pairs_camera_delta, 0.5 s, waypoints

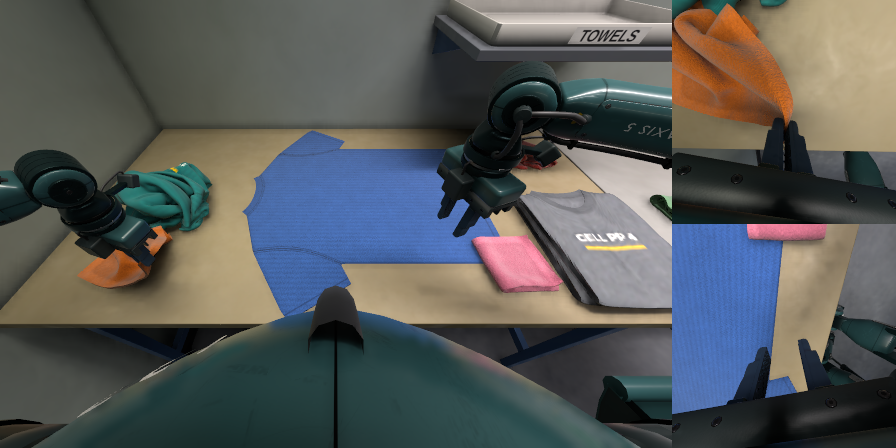R 208 -5 428, 1 64 77, 35 72 -60, 34. L -384 69 481, -8 62 78, 96 26 -11, 4. Base. Head 0 50. Camera 1309, 0 -64 -77

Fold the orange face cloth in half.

R: position x=+0 y=+0 z=+0 | L: position x=+48 y=-45 z=-44 rotation rx=+1.2 ry=+7.3 rz=+13.1 grip=-4 | base forward=+0 left=+0 turn_left=+0.0
